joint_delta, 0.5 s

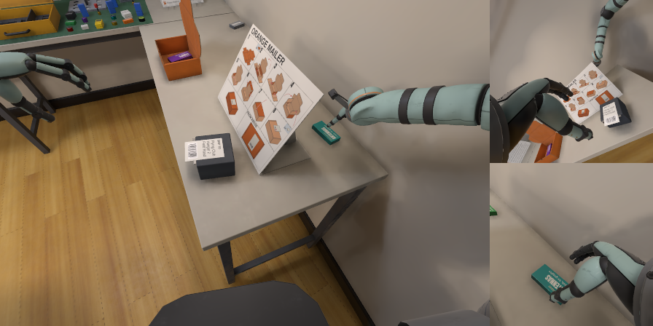R joints 80 70 -102 87 55 -53 148, 607 -396 100, 36 22 -90, 55 -84 1, 70, tips 13 -2 105, 17 81 106, 3 80 105. L joints 53 91 -37 109 -56 54 119, 460 239 347, 18 -38 -91, -38 83 -42, 69, tips 13 2 104, 18 -80 105, 3 -80 105. Torso joints 288. Base. Head -8 49. Camera 112 -11 588, 59 -10 -80, -15 -99 1

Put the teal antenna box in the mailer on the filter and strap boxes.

R501404511360626450502501t500500500i500500500m500500500 L499502501502502499500501t500499500i500500500m500500500 B500500500
